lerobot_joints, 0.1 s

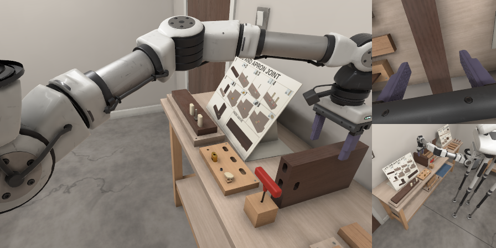R joints -12 104 101 67 72 86 -28, 836 -224 171, 0 0 -100, 42 91 0, 76. Torso joints 649. Base. Camera 274 -323 507, 57 64 -52, 74 -67 -2
{"j1.pos": -12.3, "j2.pos": 104.2, "j3.pos": 101.2, "j4.pos": 66.8, "j5.pos": 72.4, "j6.pos": 85.6, "j7.pos": -27.8, "grip.pos": 69, "t1.pos": 649.1, "forward.pos": 0.0, "left.pos": 0.0, "turn_left.pos": 0.0}

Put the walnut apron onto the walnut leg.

{"j1.pos": -12.3, "j2.pos": 102.2, "j3.pos": 102.5, "j4.pos": 67.5, "j5.pos": 73.7, "j6.pos": 83.5, "j7.pos": -28.3, "grip.pos": 69, "t1.pos": 649.1, "forward.pos": 0.0, "left.pos": 0.0, "turn_left.pos": 0.0}
